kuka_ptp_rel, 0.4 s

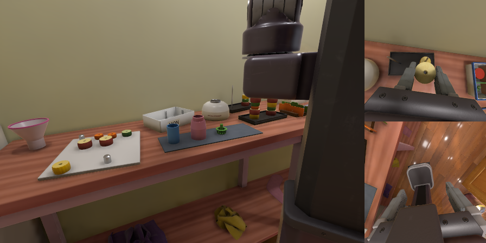R joints -14 3 20 125 0 31 14, 328 -125 1107, 0 0 -100, 0 -100 0, 94. L joints 4 50 7 81 -55 28 -89, 624 316 1048, 36 42 -83, 75 -66 0, 44. Torso joints 830. Base. Camera -460 147 1141, 82 48 -31, 49 -87 -5

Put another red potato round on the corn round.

R: PTP_REL {A1 0.04, A2 0.05, A3 0.00, A4 -0.05, A5 0.02, A6 0.01, A7 -0.05}
L: PTP_REL {A1 -0.08, A2 0.49, A3 -0.26, A4 -0.60, A5 0.55, A6 0.27, A7 -0.56}
L: GRIP(34.2)
